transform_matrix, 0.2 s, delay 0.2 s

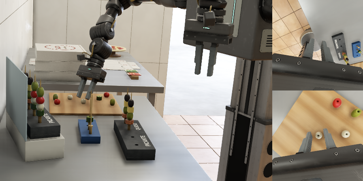R 413 -422 45, 43 25 -87, 50 -87 0, 33. L 421 300 299, 0 0 -100, 57 -82 0, 20. Camera 1108 1099 490, -51 -83 -24, -86 51 7
right matrix: 0.750 0.499 0.434 0.413 0.433 -0.866 0.250 -0.422 0.501 0.001 -0.865 0.045; gripper: 0.033
left matrix: 0.821 0.570 0.001 0.421 0.570 -0.821 -0.003 0.300 -0.001 0.004 -1.000 0.299; gripper: 0.020

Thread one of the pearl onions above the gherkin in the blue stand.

right matrix: 0.752 0.495 0.435 0.413 0.429 -0.869 0.248 -0.422 0.501 0.000 -0.866 0.027; gripper: 0.027
left matrix: 0.821 0.570 0.001 0.420 0.570 -0.821 -0.003 0.300 -0.001 0.004 -1.000 0.299
